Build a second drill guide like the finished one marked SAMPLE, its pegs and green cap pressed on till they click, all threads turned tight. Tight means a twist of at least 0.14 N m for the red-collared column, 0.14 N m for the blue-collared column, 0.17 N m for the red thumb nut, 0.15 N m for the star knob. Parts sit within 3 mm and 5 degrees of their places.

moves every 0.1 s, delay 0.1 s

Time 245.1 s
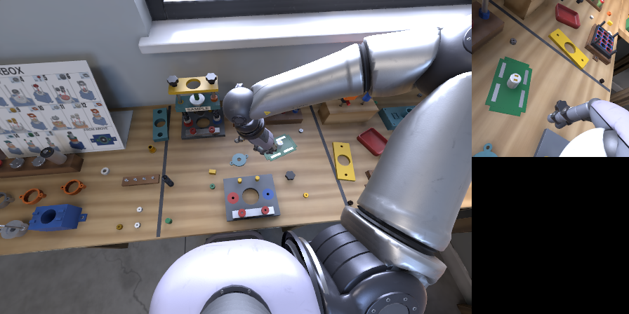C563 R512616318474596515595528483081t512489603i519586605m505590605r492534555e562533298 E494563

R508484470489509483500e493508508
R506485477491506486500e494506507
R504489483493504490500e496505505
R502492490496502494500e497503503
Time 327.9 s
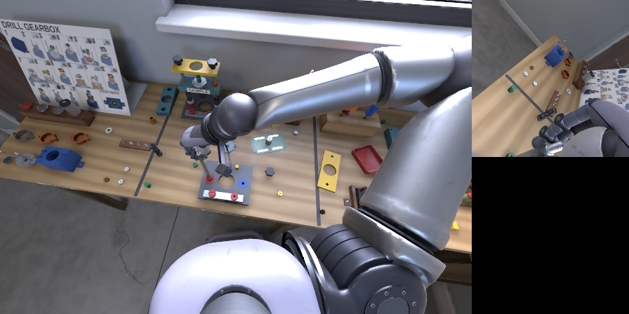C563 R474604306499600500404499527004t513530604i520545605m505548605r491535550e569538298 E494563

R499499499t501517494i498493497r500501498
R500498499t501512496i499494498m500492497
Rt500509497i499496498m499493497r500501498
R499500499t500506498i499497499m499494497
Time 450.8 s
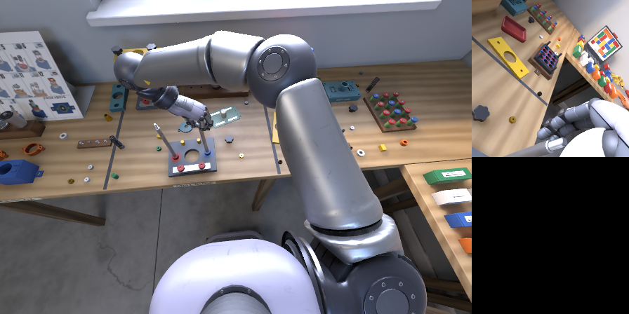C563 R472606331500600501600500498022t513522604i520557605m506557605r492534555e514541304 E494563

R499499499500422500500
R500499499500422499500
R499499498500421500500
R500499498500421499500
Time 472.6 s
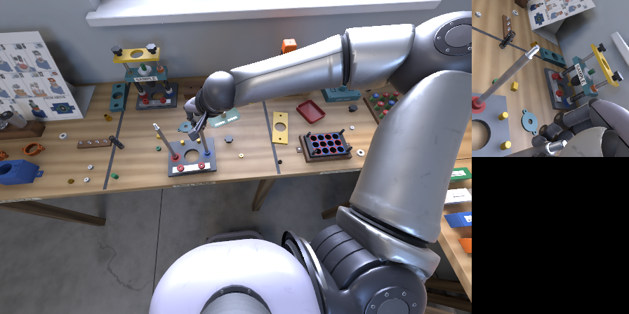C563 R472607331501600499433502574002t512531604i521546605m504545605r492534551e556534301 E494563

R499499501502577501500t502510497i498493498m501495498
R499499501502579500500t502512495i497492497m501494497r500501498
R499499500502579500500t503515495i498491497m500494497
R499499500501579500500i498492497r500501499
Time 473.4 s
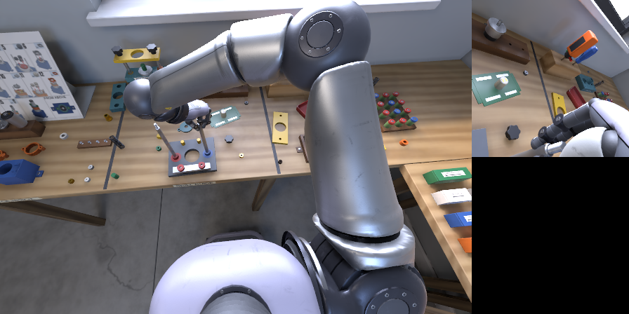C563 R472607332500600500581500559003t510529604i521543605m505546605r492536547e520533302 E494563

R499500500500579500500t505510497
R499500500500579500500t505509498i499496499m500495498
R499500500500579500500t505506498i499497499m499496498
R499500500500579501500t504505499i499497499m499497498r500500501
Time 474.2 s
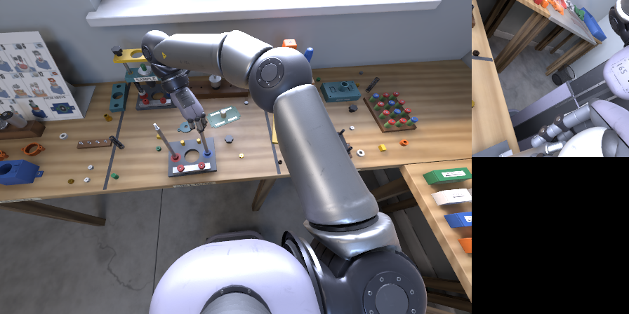C563 R472607331500600501546501411004t513529604i521546606m505547605r492535549e516548307 E494563

R499500500499580500500t501515494i498493497m500491495r500501499e575519514
R499499500499580500500t501515494i498493497m500490495r500501498e579514506
R499499500500580500500t501516494i498493497
R499499500500579501500t501515494r500500498
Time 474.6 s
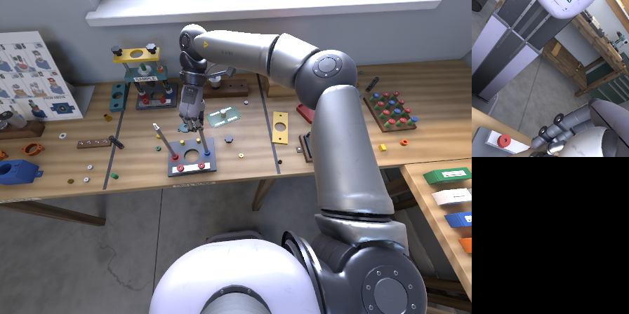C563 R472607331501600501462501407003t514531604i521544605m505547605r492536549e537553312 E494563

R499499500500574501500
R499499500500564502500
R499499500500548502500
R499499500500529501500
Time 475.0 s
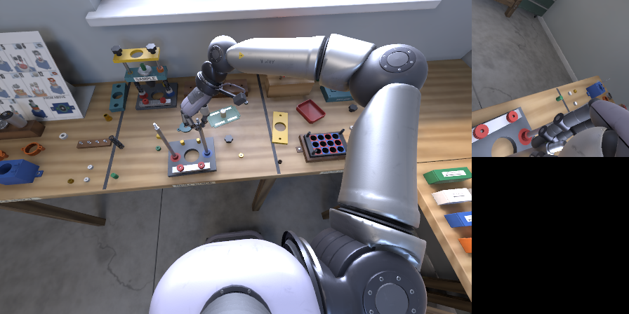C563 R472607331501600500407501464003t514531604i521545605m505548605r492536547e555547308 E494563

hold
hold
hold
R499499500500500500500
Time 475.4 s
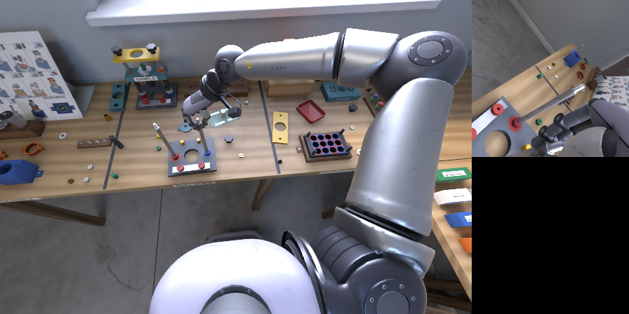C563 R472607331500600500401500489003t514531604i521544605m505547605r492536547e558541305 E494563

Rt500515495m499488495
Rt500507498i499497499m499494498
Rt501500500i500500501m500500499
Rt500499500i500502500m500502500
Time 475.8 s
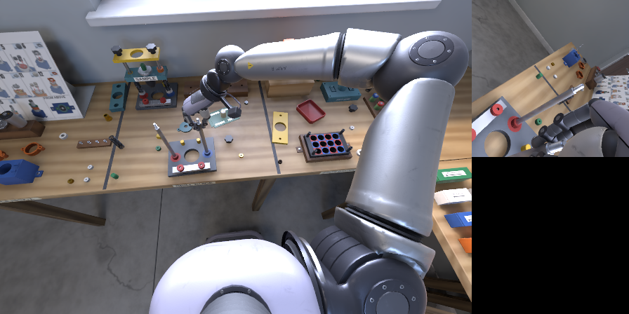C563 R472607331500600500401500489003t513530604i521545605m505547606r492536547e558541305 E494563

Rt500498500i500503500m501503500
Rt500497500i500504499m500504500
Rt500492500i500510499m500509500r500499502
Rt499492500i499511499m500507500r500499504
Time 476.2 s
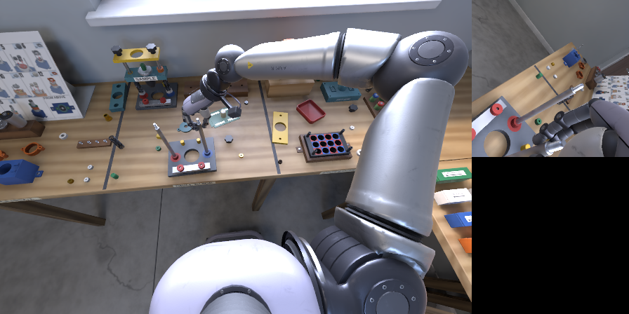C563 R472606331500600500401500489010t514527604i521549606m505551606r492536547e558541305 E494563

Rt499496500r500499505
Rt499499500i499503500r500499505
Rr500499504
R499499499500492500500r500499503
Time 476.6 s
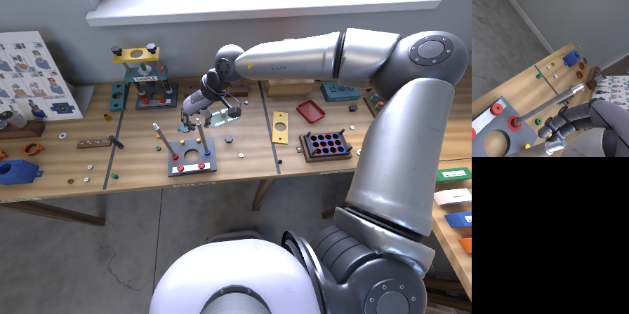C563 R472606331500600500401500489023t513522604i520558605m505557606r492534552e558541305 E494563

R499499499500479500500r500500502
R499500500500461499500
R499500500500443499500r500500501
R499500500500431500500
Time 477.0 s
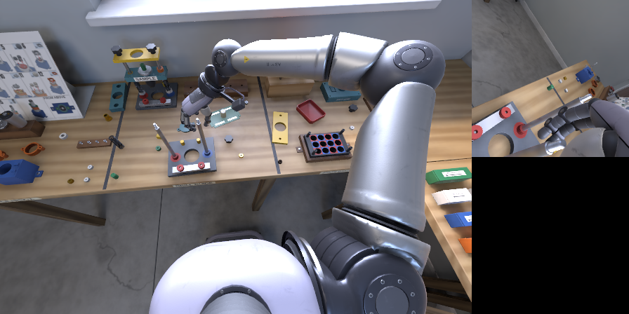C563 R472606331501600500407501464023t513522604i520558605m505557606r492534555e556545307 E494563

R498500499499425501500
R499499498499422501500
R499499497499421500500
R499499497499421500500
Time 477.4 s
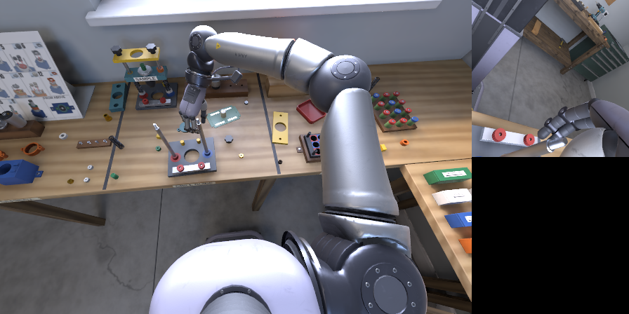C563 R472607331500600501462501408023t513522604i520557605m505557606r492534555e541555312 E494563

R499499497499421499500
R499498498499421499500e446490486
R500498499500421499500e455476483
R500498499500421499500e466464480
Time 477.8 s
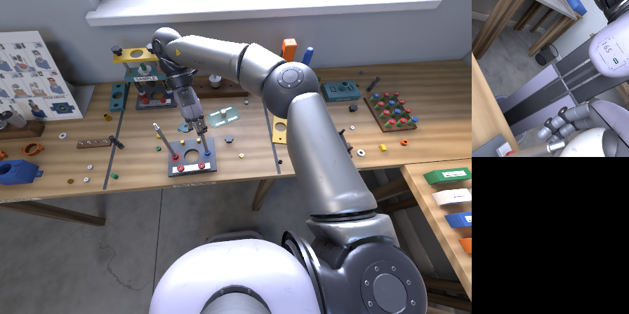C563 R472607331499600500546500411023t513522604i520557605m505557606r492534555e521556311 E494563

R501498499500421499500e479461481
R501499499500421499500
R501499499500421499500
R501499499500421499500
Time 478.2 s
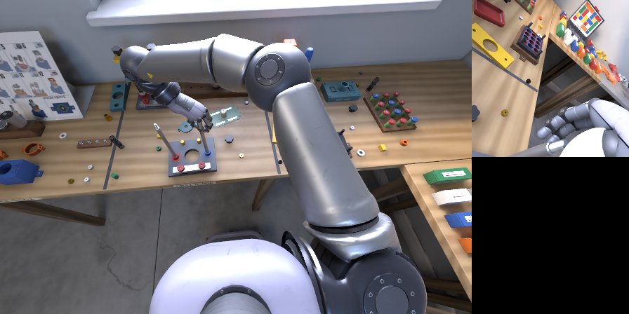C563 R472607331499600500597501477023t513522604i520557605m505557606r492534555e513545305 E494563

R500499499500421499500
R500499499500422499500
R500499499499422499500
R500499498499421500500
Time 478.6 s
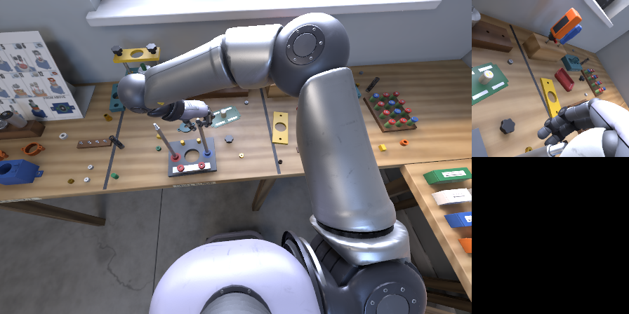C563 R472607332500600500581500559023t513522604i520557605m505557606r492534555e520536303 E494563

R499499498499421500500
R499499498500421500500
R500499498500421500500
R500499498501423500500
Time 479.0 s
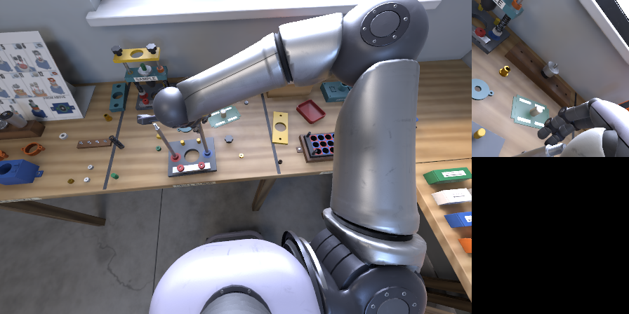C563 R472607332500600499508501600023t513522604i520557605m505557606r492534555e537532303 E494563

R500499498501426500500
R500499498501431501500
R499499499501438501500
R499498500501449502500
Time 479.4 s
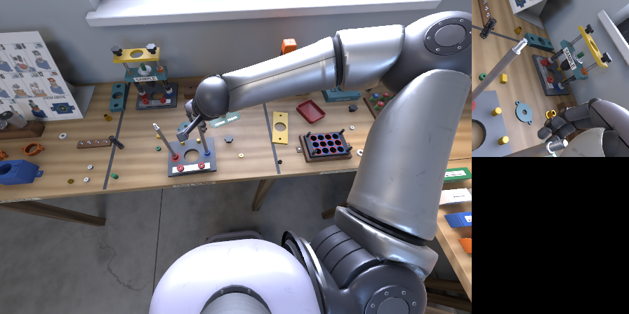C563 R472607331501600499434502575023t513522604i520557605m505557606r492534555e555535302 E494563

R498498501501467502500
hold
hold
hold
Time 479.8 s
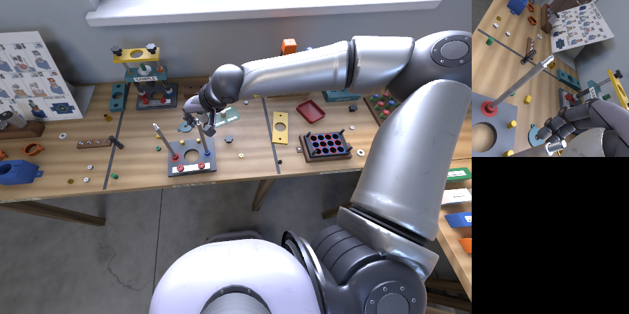C563 R472607331500600500411500546023t513522604i520557605m505557606r492534555e562540303 E494563

hold
hold
Rt500505500i500496500m500494499
hold
Rm500494500
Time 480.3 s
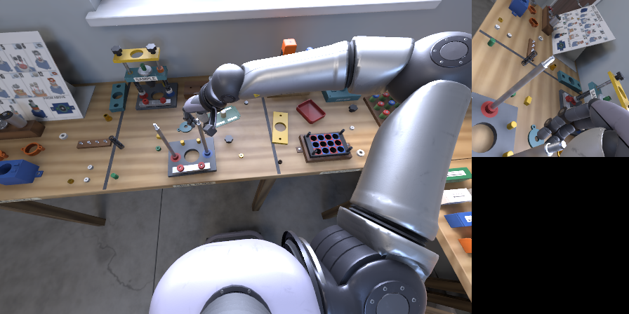C563 R472607331500600500411500546019t513524604i520556605m505554605r492534555e562541303 E494563

Rt500504500i500496500m500495500
Rt500504500i500496500m500496500
Rt500504500i500496500m500497500
Rt500499500i500496500m500498500
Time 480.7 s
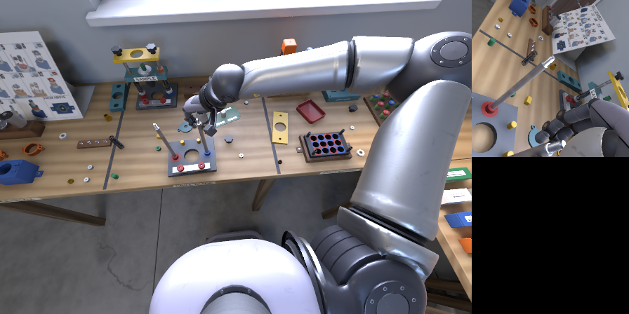C563 R472607331500600500411500546009t513528605i520551605m505548605r492534555e562541303 E494563

Rt500502499i500501500m500499500
Rt500507498i499499500m500497499r500500499
Rt501509497i499499499m500497498r500500497
R500500499500504499500
R500500499500517499500t501508498i500498499m499497498
